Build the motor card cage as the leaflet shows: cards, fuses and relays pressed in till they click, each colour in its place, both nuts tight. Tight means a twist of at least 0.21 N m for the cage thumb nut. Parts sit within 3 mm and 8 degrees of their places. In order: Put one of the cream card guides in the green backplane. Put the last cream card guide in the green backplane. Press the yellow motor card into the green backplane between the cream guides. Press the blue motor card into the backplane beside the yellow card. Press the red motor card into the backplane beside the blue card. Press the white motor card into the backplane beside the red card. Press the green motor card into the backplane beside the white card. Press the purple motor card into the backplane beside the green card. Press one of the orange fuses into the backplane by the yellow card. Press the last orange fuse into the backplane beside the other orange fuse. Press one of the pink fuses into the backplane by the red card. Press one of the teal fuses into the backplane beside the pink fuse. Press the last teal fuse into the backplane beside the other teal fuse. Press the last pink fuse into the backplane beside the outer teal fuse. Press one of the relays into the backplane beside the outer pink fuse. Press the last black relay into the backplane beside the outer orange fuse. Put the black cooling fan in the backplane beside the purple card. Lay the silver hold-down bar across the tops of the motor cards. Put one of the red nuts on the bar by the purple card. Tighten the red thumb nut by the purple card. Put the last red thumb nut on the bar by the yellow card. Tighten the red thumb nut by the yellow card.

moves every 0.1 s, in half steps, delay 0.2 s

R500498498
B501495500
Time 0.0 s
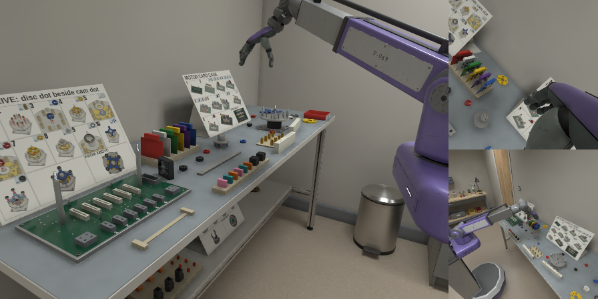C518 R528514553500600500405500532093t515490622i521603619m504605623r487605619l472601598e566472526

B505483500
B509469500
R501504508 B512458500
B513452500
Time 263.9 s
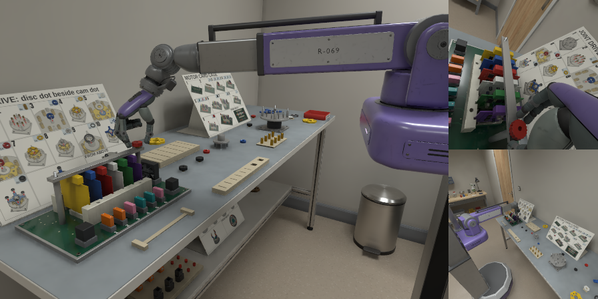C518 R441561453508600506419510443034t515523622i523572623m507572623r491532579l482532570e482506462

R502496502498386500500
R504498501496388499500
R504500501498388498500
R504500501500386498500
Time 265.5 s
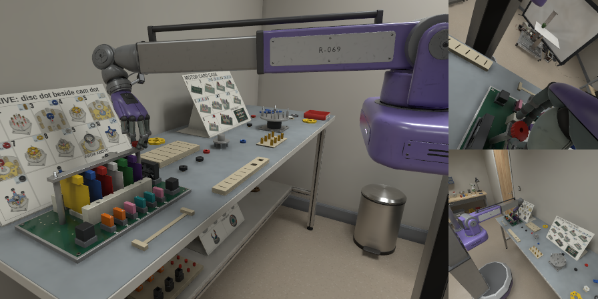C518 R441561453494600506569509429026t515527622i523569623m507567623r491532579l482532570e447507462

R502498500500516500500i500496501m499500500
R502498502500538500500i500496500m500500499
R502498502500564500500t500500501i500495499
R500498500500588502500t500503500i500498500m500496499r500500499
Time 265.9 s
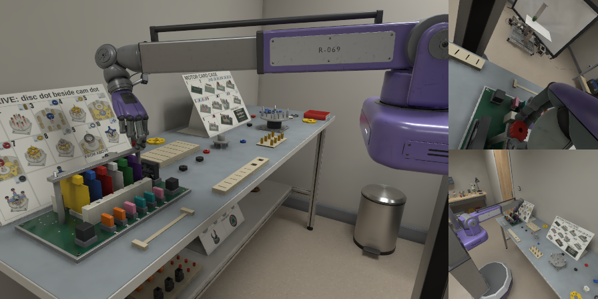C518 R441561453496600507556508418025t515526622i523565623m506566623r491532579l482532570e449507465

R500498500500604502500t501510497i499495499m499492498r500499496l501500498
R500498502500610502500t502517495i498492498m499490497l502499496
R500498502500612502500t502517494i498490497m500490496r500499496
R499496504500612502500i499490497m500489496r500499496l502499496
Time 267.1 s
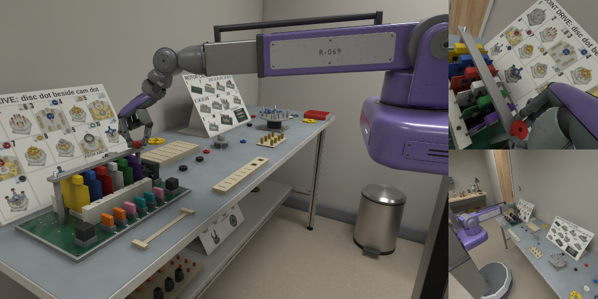C518 R441562453509600498402509515020t516529622i525563623m506564623r492529569l484530559e489507452

R503498504502610500500
R505496505500612498500
R506496503500612498500t499517494m499491497r500500497l501501499
R506496503500612498500
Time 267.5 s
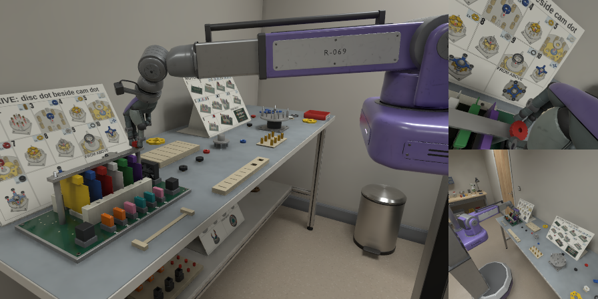C518 R441562453504600492445509583020t516528622i524563623m506563623r492528566l483530557e484507437

R506496503500612498500
R506498503500612498500
R506496501500612498500
R506496499498610498500
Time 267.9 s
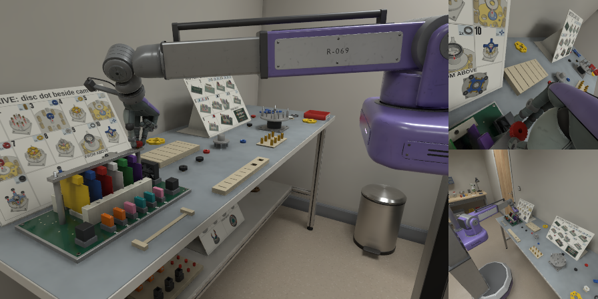C518 R441562454497600491527509596020t515527622i524562623m506562623r492528565l483531556e467507430

R504498501498602498500
R504496501498564498500
R504496501498522500500
Rt502516495i499495499m500493497r500500498
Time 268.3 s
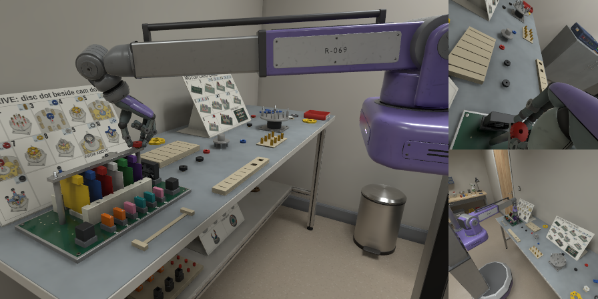C518 R441562454492600497586508550020t513527622i524561623m506563623r492528565l483531556e450507436

Rt502517495i498494499m500492497
Rt502514496i499495499m500494497
R502496500498494500500t500505499i500498500m500498499r500500499
R502498500498490500500t499500500i501500500m500501500r500500501
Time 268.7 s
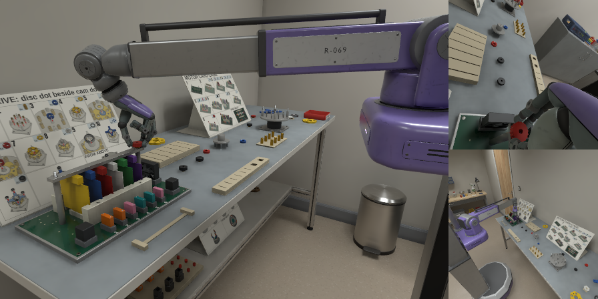C518 R441562454492600497588508546020t514527622i524561623m506563623r492528564l483531556e448507438

R502498500498486500500t500499500i500501500
R502496500500482498500m500501500
R502496502502460500500t500499500i500501500m500501500r500500499
R500496502500436500500t499498499i500504500m500503500
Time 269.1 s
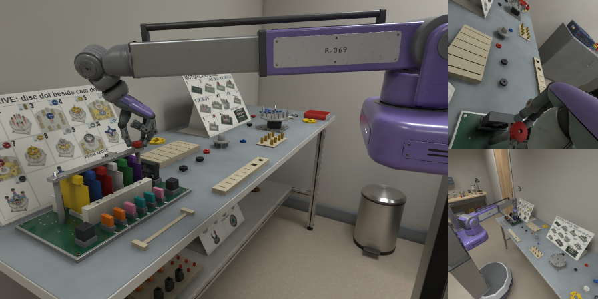C518 R441562454494600496585508553023t514525622i524563623m506564623r492528565l484531556e448507437

R502496500500414500500t500494500i500509500m500508500r500500503l500499504
R502496500502398500500t500496500m500507500r499501506l499500505
R502496500504392502500t501499500l499500509
R500496500502392502500t501502500l499500506
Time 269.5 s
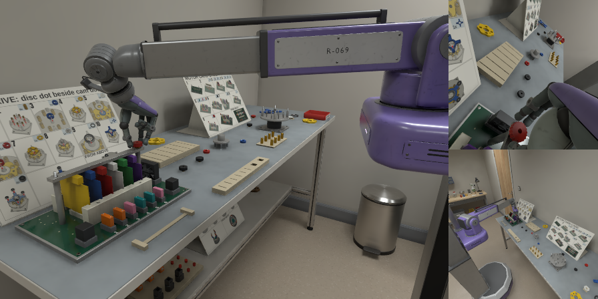C518 R441561454498600493538507592035t514520622i524570623m506571623r492529569l483531559e461507430

R500496500502392502500r500501503l500500506
R500498500501390504500r500501503l501500505
R502498500501390504500r500501503
R502498500501390504500t500501500r500501503l500501502
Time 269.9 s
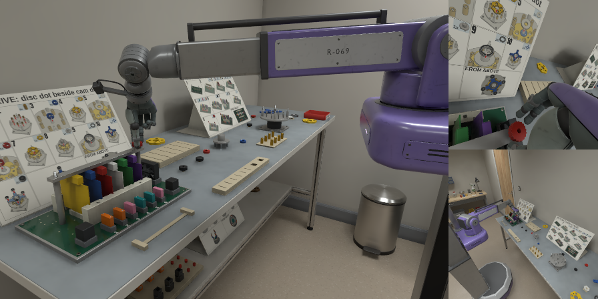C518 R441561453503600494469506595035t515522622i524572623m506572623r491530574l482531566e475507430

R502498500501392504500r500501502l500501502
R502496500499394506500
R502496500497394506500l500501502
R502498502498392504500
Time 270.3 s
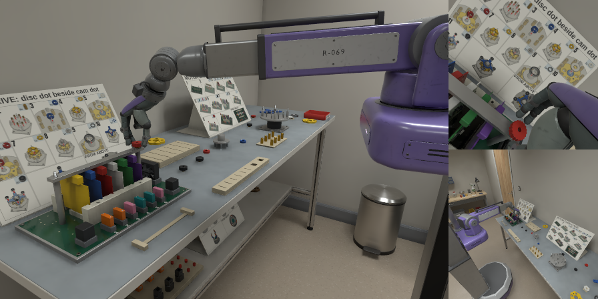C518 R441561453505600499406505532034t515523622i524572623m506572623r491531578l482531569e491507445

R502498502498390504500
R502496502498392504500l500501501
R502496500496394503500
R502498500496392503500
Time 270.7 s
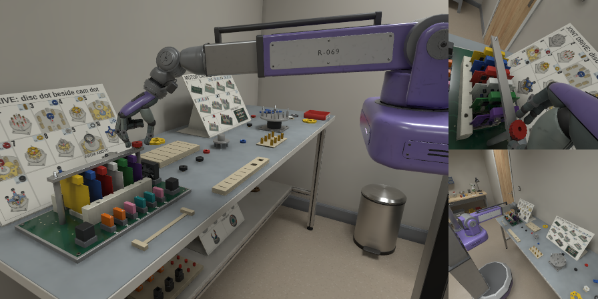C518 R441561453503600503412504453034t515523622i524572623m506572623r491532578l482532570e487507462

R502498502496392501500
R502498502496392499500
R502500502496390499500
R502500500496392499500
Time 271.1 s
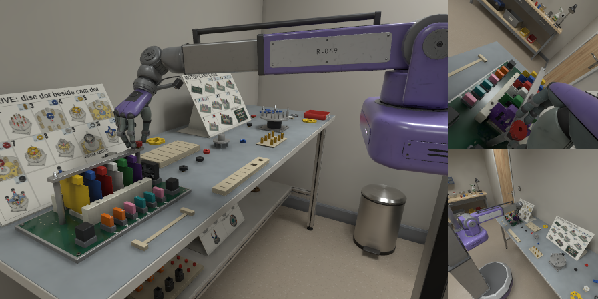C518 R441561453500600502463502407034t515523622i524572623m506572623r491532578l482532570e475508471

R502500500498392498500
R500500500498400498500
R500498502498438498500
R502496500500478498500
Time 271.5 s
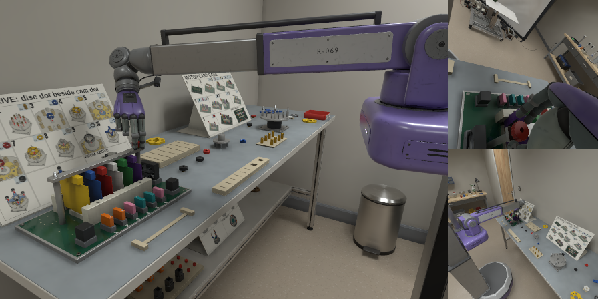C518 R441562453499600500542501409034t515523622i524572623m506572623r491532578l482532570e454509471

R502496500500496498500
R502498500
Rt500502500i499498500m500498500
R502498500500504500500t500505500i499495500m500494500
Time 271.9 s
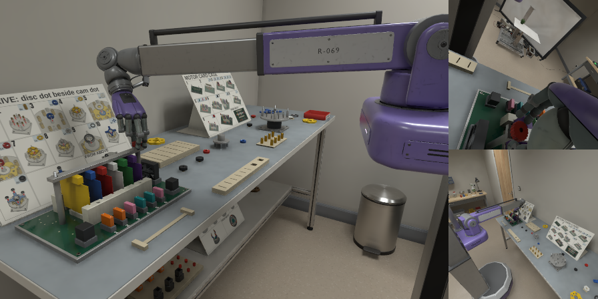C518 R441562453500600500558500419034t515523622i524572623m506572623r491532578l482532570e447509468

R502498500500510500500i500495500
R502498502500512500500t500504500i500495500m501494500
R504498502500512502500t500499500i500495500m501494500
R504498501500512502500i500495500m500497500
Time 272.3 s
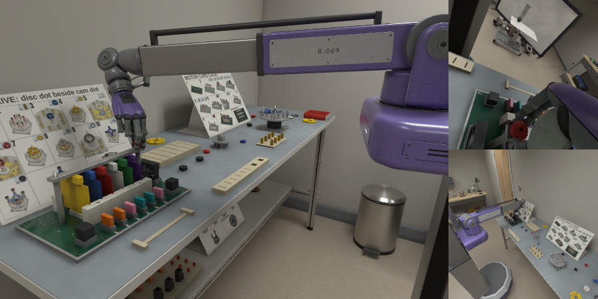C518 R441562453500600500554500416025t515527622i524567623m506567623r491532578l482532570e447509468

R502498500500518500500t501501500i500499500
R502498502500538500500t502514496i499494499m499493497r500499498l501500499
R502498502500564500500t503524492i498489497m499488495r500499496l501499496
R502498502500590500500t503526490i498486496m499485493l502499496
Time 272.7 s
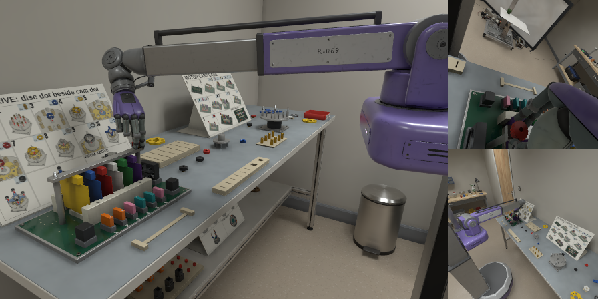C518 R441562453500600500542500409023t515527622i524564623m506565624r491532578l482532570e449509470

R502498502500608502500t503528488i498485495m500484492r500499496l502499496
R502496500500616502500t503530487i497483495m500483492r500499496l502500496
R502496502500616502500r500499496l501499496
R502496502500602502500t504530486r500499496l501499496
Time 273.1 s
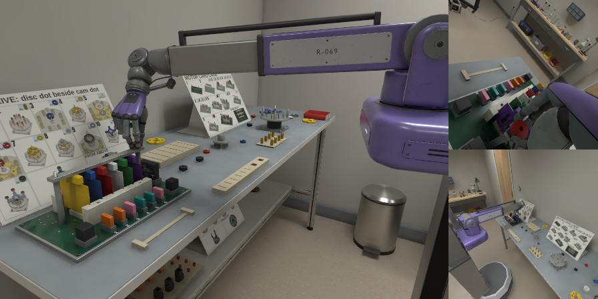C518 R441562453501600500474501403019t515530622i524563623m506564623r492530574l483531565e465509473

R502496502500590502500r500499496l500499496
R502496502500582502500
R502496502502580502500r500499496l500500498
R502496502502580502500
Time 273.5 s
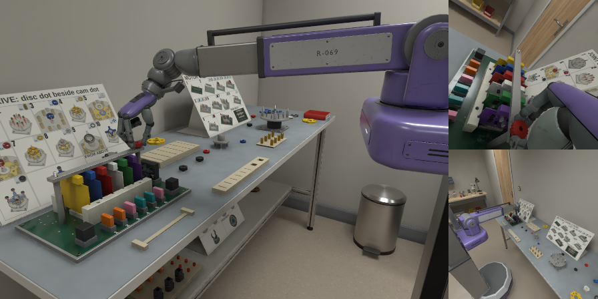C518 R441562453501600499412501453019t516530622i524564623m506564623r492529569l483530559e487509463

R502496502502580502500t502529486r500500496l500501499
R502496502500580500500
R502496502500580500500
R502496502500580500500t501529486r500500497l501500500
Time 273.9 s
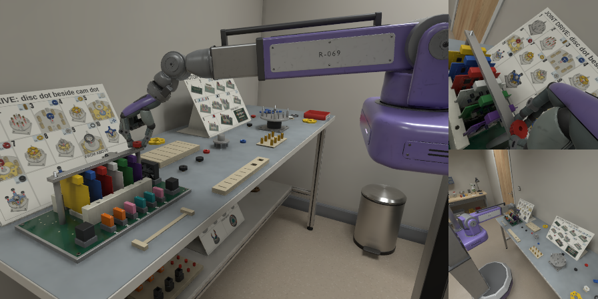C518 R441562453500600500400500505019t516530622i524564623m506564623r492529566l483531557e493509453

R502496502502580500500
R501496504502582500500
R501496504500582500500
R501496504500580498500
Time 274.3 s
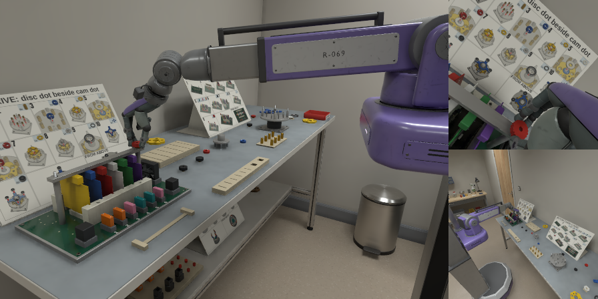C518 R441562453500600499421500561019t515530621i524563623m506564623r492529565l483531556e491509439

R503496504500580498500
R503496504500582498500
R503496504500582498500
R505496505500582498500
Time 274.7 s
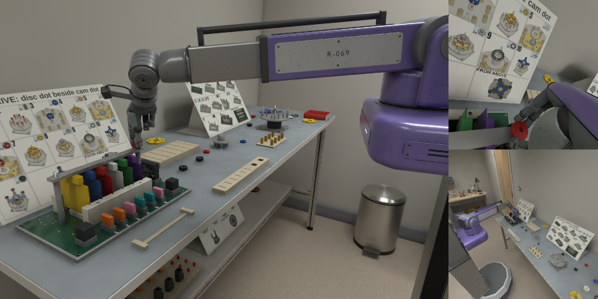C518 R441562453499600499469501595019t514529621i524562623m506563623r492528565l483531556e480509429

R506496503500580498500t506531486i498486495m499484493l500500501
R506496503498582498500
R508496503498582498500t509532486
R508496501499582496500
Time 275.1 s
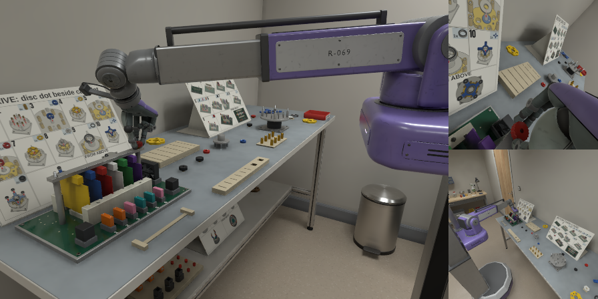C518 R441562454498600500537500593019t509529621i524560622m507564623r492529564l483531556e460509427

R506496501497576496500t513532486i497489497m498483492
R506496501496548498500
Rt515532486
hold
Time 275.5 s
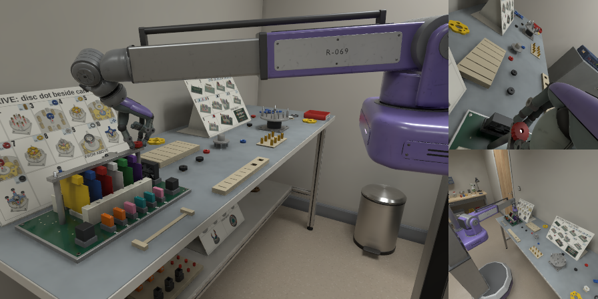C518 R441562454499600501576500565018t507529621i524560622m506564623r492529564l483531556e449509431

R502498500500500500500t516532485i497488496
hold
Rt517532485m500482491
hold
